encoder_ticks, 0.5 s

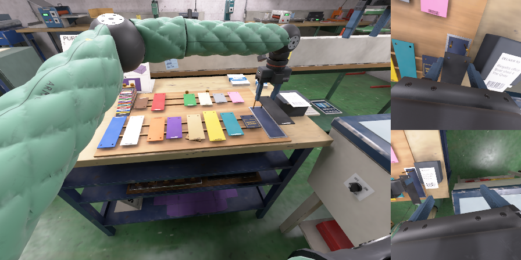R joints 0 113 14 92 114 -102 7, 598 -718 308, 0 0 -100, 0 -100 0, 110. L joints 106 -16 -94 72 107 -86 79, 628 -446 88, 0 0 -100, -14 -99 0, 57. Torso joints 472. Camera 142 -29 400, 74 -18 -65, -24 -97 -1
2053,3333,2209,3092,3341,883,2131,110,3258,1867,975,2871,3269,1065,2946,57,472

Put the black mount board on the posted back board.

2054,3333,2209,3093,3341,882,2131,110,3251,1860,973,2837,3261,1060,2926,54,472
